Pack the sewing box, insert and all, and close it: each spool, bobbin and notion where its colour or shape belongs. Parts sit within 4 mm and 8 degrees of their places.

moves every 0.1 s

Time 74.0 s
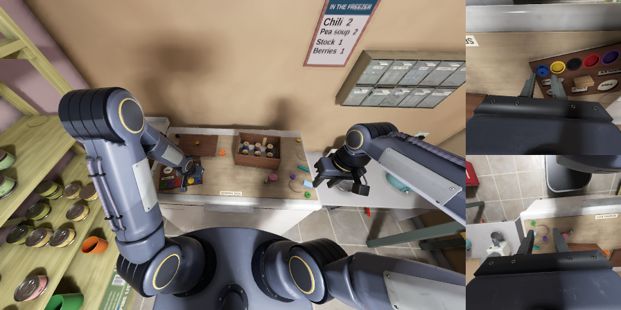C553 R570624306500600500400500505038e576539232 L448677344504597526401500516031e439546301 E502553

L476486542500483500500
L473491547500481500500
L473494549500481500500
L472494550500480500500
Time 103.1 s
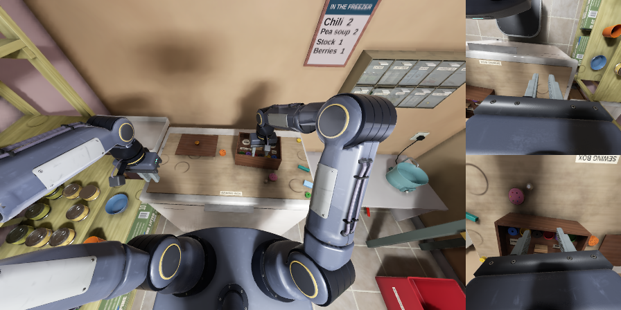C553 R529654360500600500400500496057e548550302 L425624313500600500400501505020e415538240 E502553

R538514468500512500500
R535524471500511500500
R530533475500509500500
R525537479500507500500
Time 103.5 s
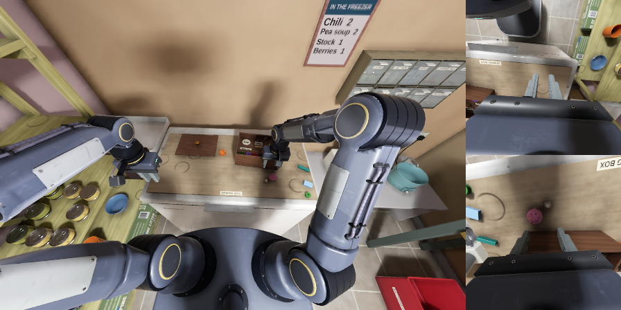C553 R543666349500600500401500511057e554548298 L425624313500600500400500505020e415538240 E502553

R518536484500505500500
R512528489500503500500
R506520494500502500500
R502511498
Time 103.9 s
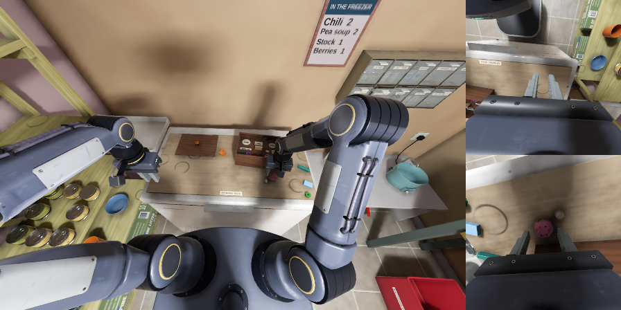C553 R547676345500600500401500515057e556552303 L425624313500600500400500505020e415538240 E502553

hold
hold
hold
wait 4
R499505499
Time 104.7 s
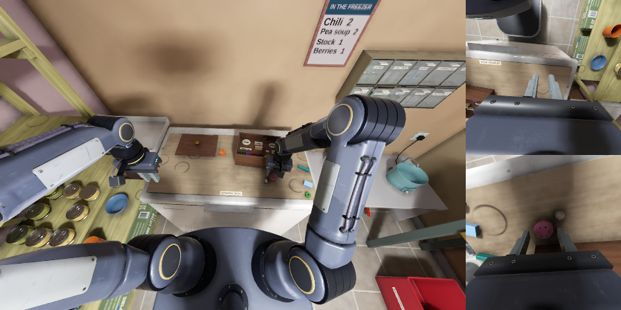C553 R547677346500600500401500515057e555552304 L425624313500600500400500505020e415538240 E502553

R499511499
R500512499
R501509499
hold
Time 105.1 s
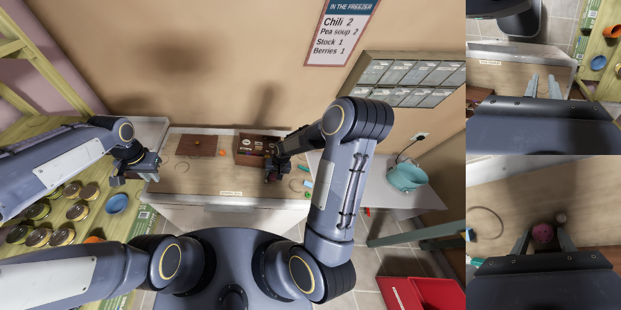C553 R547682345500600500401500515057e555555307 L425624313500600500400500505020e415538240 E502553

R500501499
hold
R500499499500500500485
hold
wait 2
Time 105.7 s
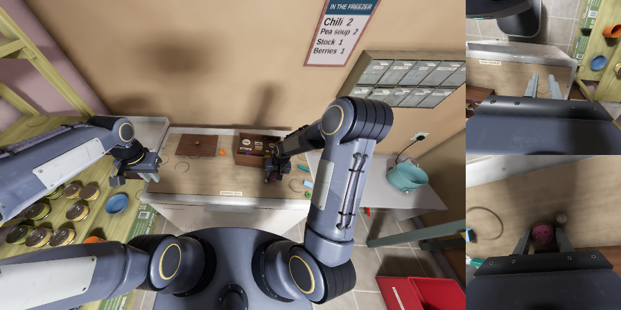C553 R547682345500600500401500515050e555555307 L425624313500600500400500505020e415538240 E502553

hold
hold
R500496500
R500489500
R500476500
